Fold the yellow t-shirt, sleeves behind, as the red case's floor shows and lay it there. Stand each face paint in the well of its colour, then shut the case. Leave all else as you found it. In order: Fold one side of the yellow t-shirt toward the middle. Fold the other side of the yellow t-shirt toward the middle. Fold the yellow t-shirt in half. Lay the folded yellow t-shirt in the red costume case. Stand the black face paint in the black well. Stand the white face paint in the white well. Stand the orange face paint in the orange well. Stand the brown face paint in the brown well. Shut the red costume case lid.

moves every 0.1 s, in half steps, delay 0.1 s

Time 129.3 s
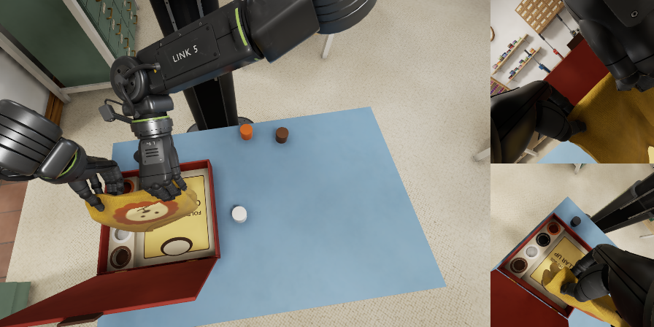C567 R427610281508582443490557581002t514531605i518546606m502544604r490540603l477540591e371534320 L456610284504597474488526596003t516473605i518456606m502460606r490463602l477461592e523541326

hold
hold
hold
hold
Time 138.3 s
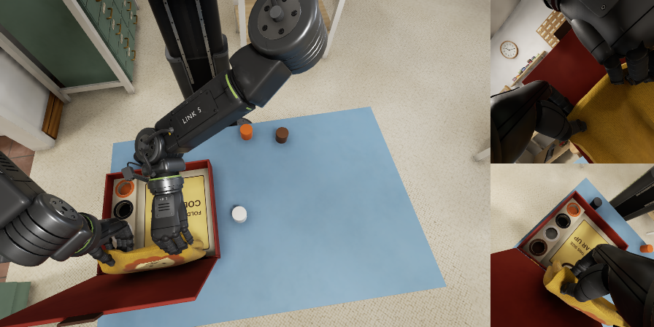C567 R428628258508582443490557581002t514531605i518546606m502544604r490540603l477540591e386549315 L458628262507587451489550586002t517473605i518456606m502460606r490463602l477461592e512562329

R498512518 L500514518502500500500
R497514522 L499514522
R497516524502500500500 L499514522502500500500
R499516526e495502503 L499516526504500501500
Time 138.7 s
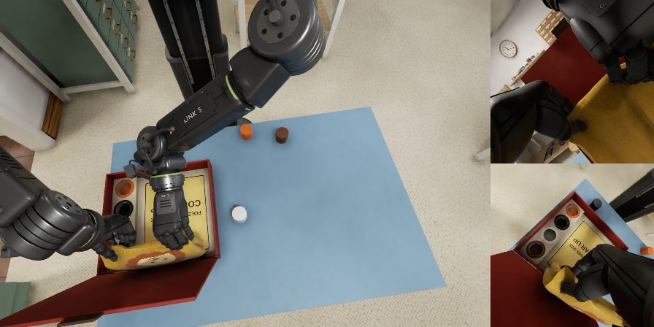C567 R428631261508582444489557582002t514531605i518546606m502544604r490540603l477540591e385550316 L457630265507587451489549586002t517473605i518456606m502460606r490463602l477461592e512564330

R498516528504500501500e498502502 L498516528506500501500
R497514532 L498516530508500502500
R495516534504500501500 L497516532506500501500
R495514534504502501500 L497516532506500501500
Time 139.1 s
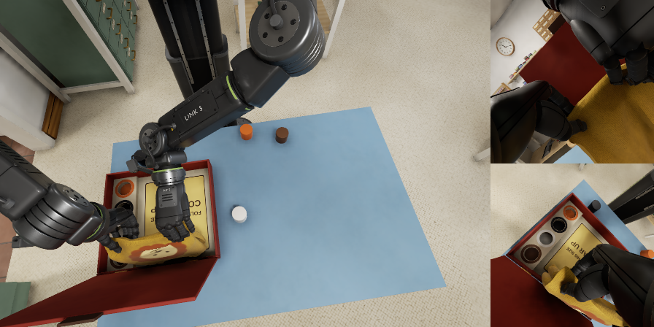C567 R427634265508583445489555583002t514531605i518546606m502544604r490540603l477540591e383550316 L457633269507589454489547588002t517473605i518456606m502460606r490464602l477461592e513565330

R495516534504500501500 L499516535508500502500
R497518534504500501500 L499518535508500502500
R497518534506500501500 L499518535510500502500e500504502
R497520534506500501500 L497520532508498502500
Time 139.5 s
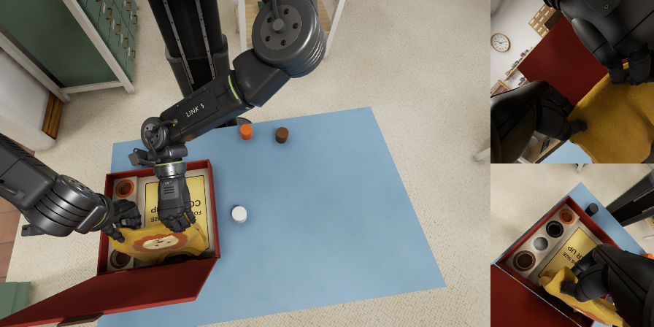C567 R427637270507585447489553584002t514531605i518546606m502544604r490540603l477540591e381551317 L456637274506590458488543590002t518472605i518456606m502460606r490464601l477461592e514567331

R495518532506500501500 L498518530508498500500
R495520532506500501500 L498520530508500500500
R496518528506500501500 L498518528508500502500
R498518528506500499500 L499518526508500502500
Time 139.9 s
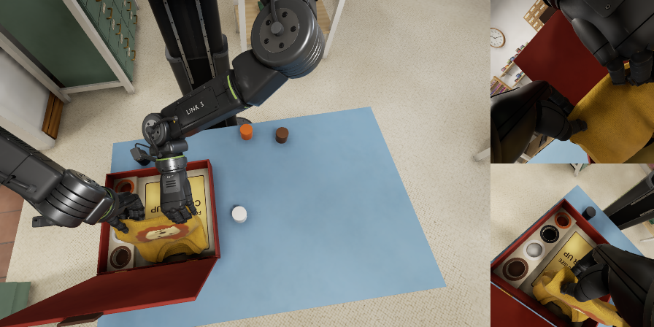C567 R426640276507586450488550586002t514531605i518546606m502544604r490540603l477540591e380552318 L455640280506592462488538592002t518472605i518456606m502460606r490464601l477461592e513568332

R499516526506500499500 L499518524508500502500
R499516524 L499516522508500502500
R498514520504500501500 L499514522506500501500
R498512518 L498512520506500501500
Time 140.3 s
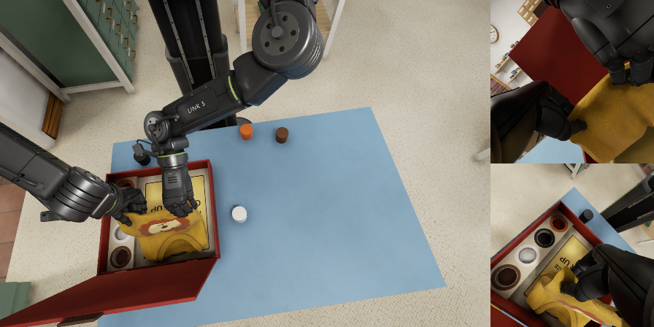C567 R425644280507588453488547587002t514531605i518546606m502544604r490540603l477540591e379554318 L455644284505594466488534593002t518472605i518456606m503460606r490464601l477461592e513570333

R499510516504500501500 L499512516
R500506512 L500508510
hold
Rm502492496
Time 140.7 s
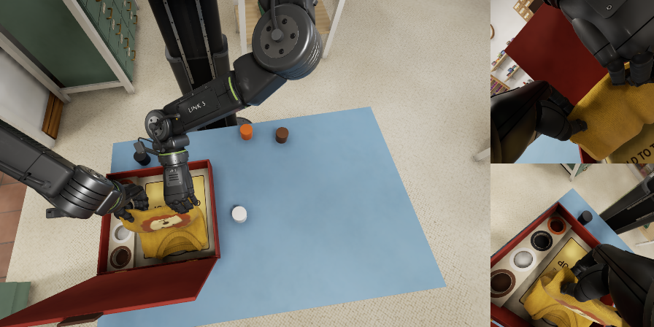C567 R425646283506589455488545588002t514531605i518546606m502544604r490540603l477540591e379556319 L454646286504595469488531594002t518472605i518456606m503460606r490464601l477461592e513572333

hold
hold
hold
hold
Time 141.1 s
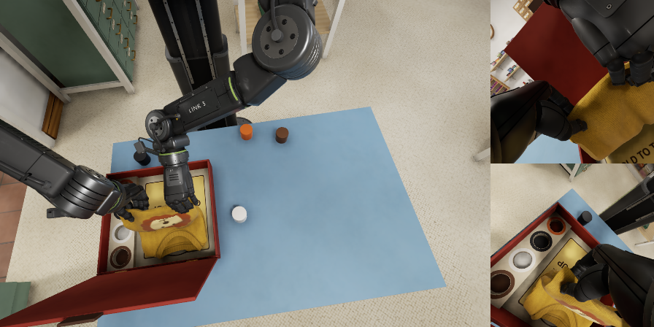C567 R425646283506589455488545588002t514531605i518546606m505544605r490540603l477540591e379556319 L454646286504595469488531594002t518472605i518456606m503460606r490464601l477461592e513572334

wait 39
L501498504
R500502508 L500502508502500500500
R500506512502500500500 L501506513504500501500
R498510518504500501500 L501512516506500501500
R498512520 L500514520506500501500e496502501
R497514522506500501500 L497516522506500501500
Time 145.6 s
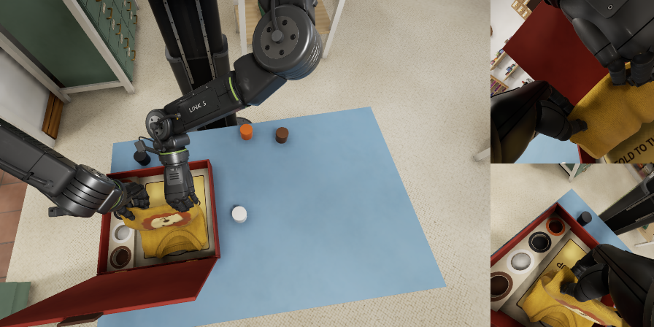C567 R425647284506590456488544589002t514531605i518546606m505544605r490540603l477540591e379556319 L454647288504595471488530595002t518472605i518456606m503460606r490464601l477461592e514572334

R497516522506500501500 L497516524506498501500
R497518524506500501500 L499518524508498500500
R497520526506500501500e506510501 L499520526508500500500
R496522528508500502500e508512502 L499522526508500502500
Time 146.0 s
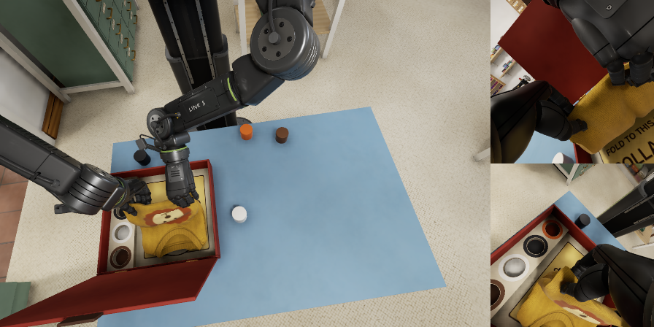C567 R424650288506591459488541590002t514531605i518546606m505544605r490540603l477540591e379558320 L454650291504597474487526596002t518472605i518456606m503460606r490464601l477461592e513573334

R498524528508500502500e508514502 L499524526508500502500
R498524528508500502500e507518504 L498526528510500502500
R498526528508500502500e507518506 L498526528510500502500
R496526530510500500500 L498526528510500502500
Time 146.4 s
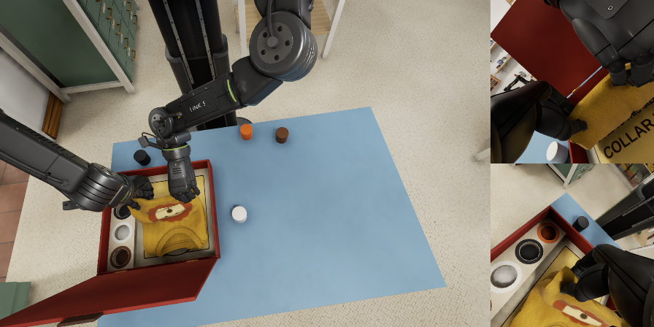C567 R424655292505593463487537592002t514531605i518546606m505544605r490540603l477540591e380560320 L453655296503598479487521597002t518472605i518456606m503460606r490464601l477461592e512576336

R496528530510500500500 L498528528510500502500
R496526528510500500500 L498528528510500500500
R496528528512502502500 L498528528512500500500
R499526526512500502500 L499528526510500502500
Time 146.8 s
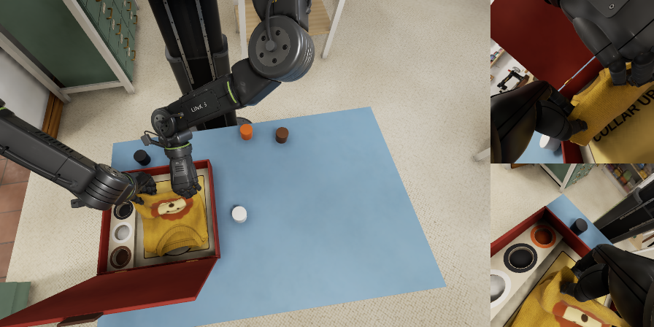C567 R423660297505595469487532594002t514531605i518546606m505544605r490540603l477540591e380564321 L452660301502599485487515598002t518472605i518456606m503460606r490464601l477461592e512578337

R499528526512500502500 L499528526510500502500
R499526524510500502500 L499528524510500502500
R497526524510500502500 L499526522510500502500
R498524520508500502500 L499524522
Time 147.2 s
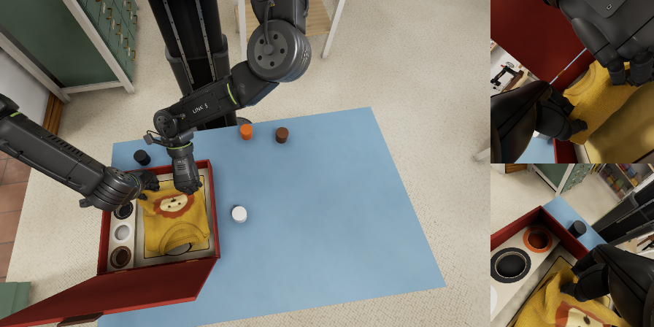C567 R423665301504597476487525596002t514531605i518546606m505544605r490540603l477540591e383568322 L452665305502600491487510599002t518472605i518456606m503460606r490464601l477461592e511581339

R498524520508500502500 L498522520506500501500
R499522516506500501500 L498522518
R499520516506500501500 L499520516504498501500e499522516
R499516514 L501518515
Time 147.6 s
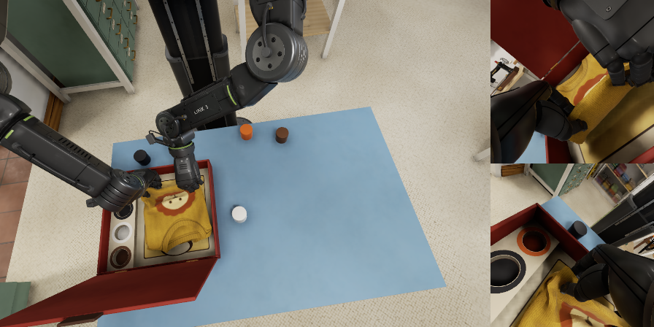C567 R422669304503598480487520597002t514531605i518546606m505544605r490540603l477540591e385572324 L451669308501600494487506599002t518473605i518456606m503460606r490464601l477461592e510584341

R500514512504500501500 L501516513504500501500
hold
R499504506
hold
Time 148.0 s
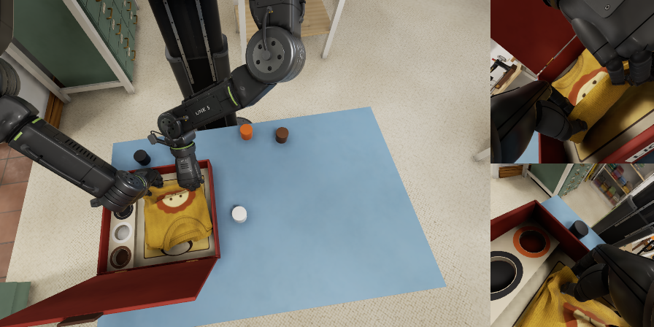C567 R422672306502598483487517598002t514531605i518546606m505544605r490540603l477540591e386574325 L451672310501600496487504599002t518473605i518456606m503460606r490464601l477461592e510586343

hold
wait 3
Rt503532484i498481492m499494497r500498498l499502501 Lt499467484i498519491m502507495r500499500l499497500
Rt500513494i500497498m499505500r499508500l497510502 Lt496485494i499503498m500493500r498488502l497489502
Rt499491499i500513500m499516501r499520500l499523501 Lt495506499i500485500m500484500r498477502l498479501
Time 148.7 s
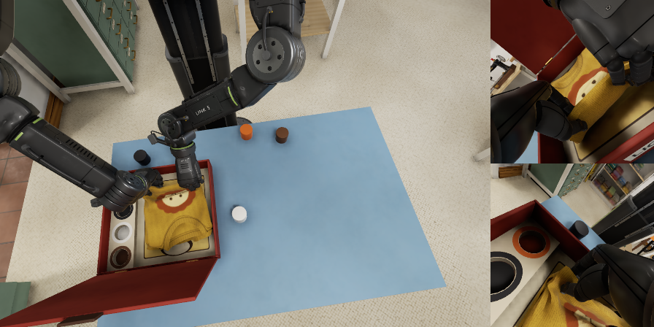C567 R422672306502598483487517598002t514531605i518546607m504544605r489540603l477540592e386574325 L451672310501600496487504599002t518473605i518456606m504460606r490464601l477460592e510586343

Rt498482500i499515499m500520500r500521500l501524500 Lt494515500i500480499m498479500r498471502l501475500
Rt499479500i499519498m500518500r501516499 Lt495518500i500481498m499482499r500479500
R502498502m500509500r501509499 Lt497515500m499486499r501490499l502491498
Rt500495500i500506500m500502500r501505499l501504499 Lt499505500i500496500m500494500l501497499
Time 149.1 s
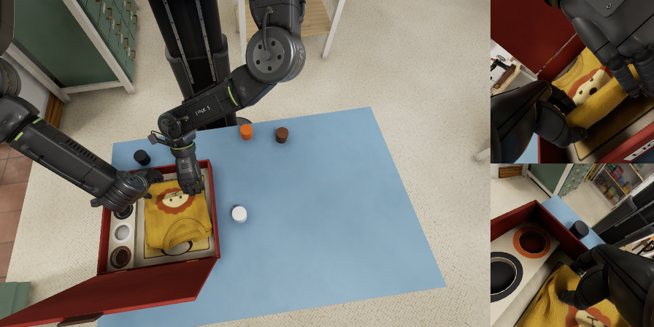C567 R422672306502598483487517598032t513518605i518560606m503564605r489562603l476564593e386574325 L451672310501600497487503599032t513484605i518438605m504440606r488436604l476435593e510586343

Lt500499500m500498500r501500499
Ri500499500r500501500
Rt500501500 Li500501500
Ri500499500
L502498502
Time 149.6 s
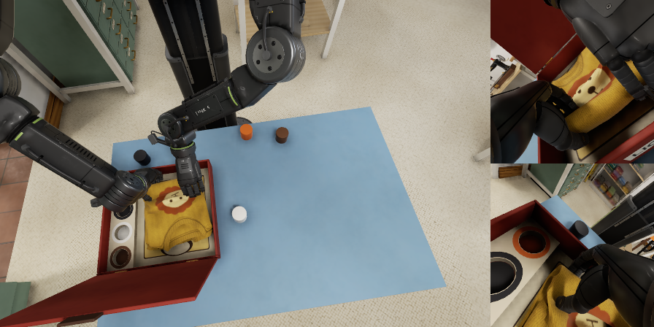C567 R422672306502598483487517598040t513513605i518566605m503566605r489566602l477568592e386574325 L451672310501600497487503599040t512487604i518434605m503434605r490434602l477432592e510586343

R502496502 L502496502
hold
hold
R500496502 L500496502
hold
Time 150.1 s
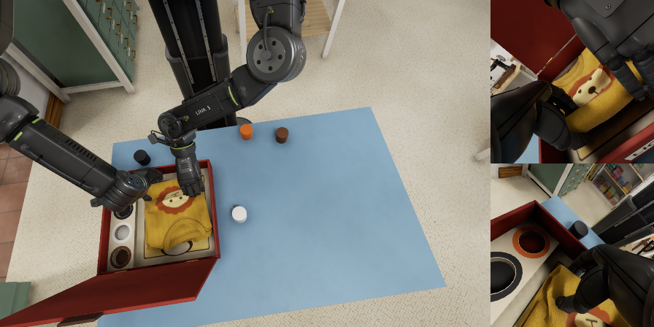C567 R422672306502598483487517598040t513513605i518566605m503566605r489566602l477568592e386574325 L451672310501600497487503599040t512487604i518434605m503434605r490434602l477432592e511586343

R502496502
R502496502 L502496502
hold
R500496502
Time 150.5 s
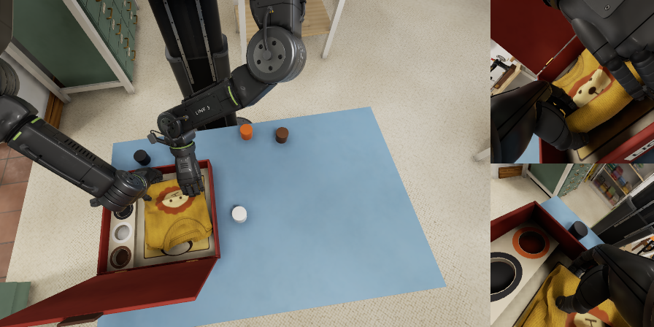C567 R422672306502598483487517598040t513513605i518566605m503566605r489566602l477568592e386574325 L451671310501600497487503599040t512487604i518434605m503434605r490434602l477432592e511586343

L502496500
R502496502
hold
hold
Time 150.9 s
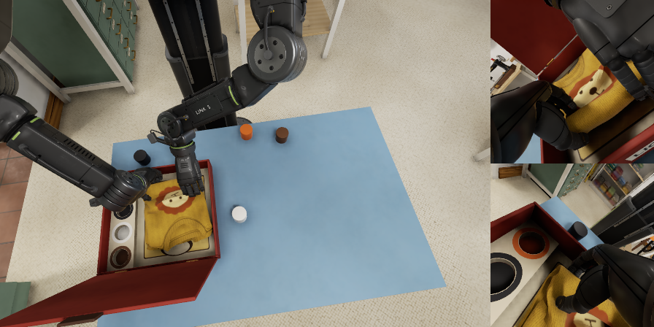C567 R422671306502598483487517598040t513513605i518566605m503566605r489566602l477568592e385573325 L451671310501600497487503599040t512487604i518434605m503434605r490434602l477432592e511586343

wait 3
L504500503
R504500503
L504500503
hold
hold
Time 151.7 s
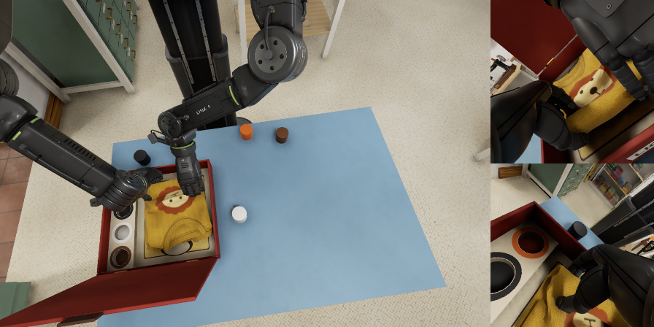C567 R422671306502598483487517598040t513513605i518566605m503566605r489566602l477568592e386573325 L452671310501600497487503599040t512487604i518434605m503434605r490434602l477432592e511586343

R502498502
L502498502
R501496506 L500496508
R500494512502500498500e501494496 L501494513
R498490518504500499500 L500492518
R498488520506500501500 L500490520
